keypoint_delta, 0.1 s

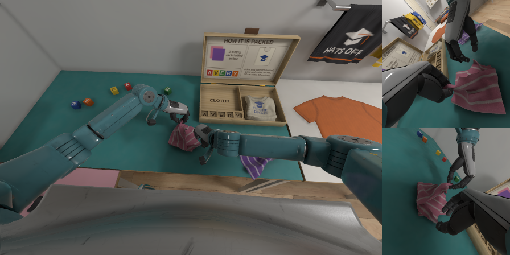R 42 579 266, -3 100 4, -47 -5 88, 28, tips 15 25 124, 21 68 125, 4 69 126. L -49 563 359, 4 100 1, -97 4 -26, 0, tips 15 -42 122, 21 -57 124, 4 -55 124. Base. Head 3 60. Camera 1418, 0 87 50, 100 0 0

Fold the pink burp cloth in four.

R499502501498500503502501495t500500500i500500500m500500500 L500500500496500499505500501t501492497i500508497m500502499 B500500500
